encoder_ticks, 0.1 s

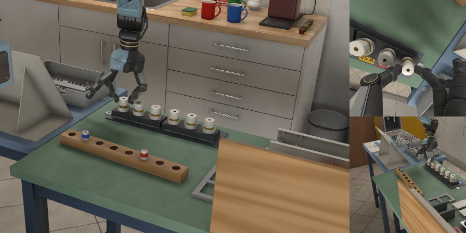R joints 8 76 27 70 -34 44 -94, 849 123 77, -4 6 -100, -50 86 8, 27, tips 0 -25 175, 30 114 165, 0 24 177, -30 114 165. Torso joints 788. Camera -410 -792 742, 79 45 -43, 51 -86 5
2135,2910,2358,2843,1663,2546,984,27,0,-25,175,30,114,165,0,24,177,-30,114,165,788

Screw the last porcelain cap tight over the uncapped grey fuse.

2111,2888,2302,2866,1734,2496,1215,12,0,-10,169,30,106,170,0,0,168,-30,106,170,788
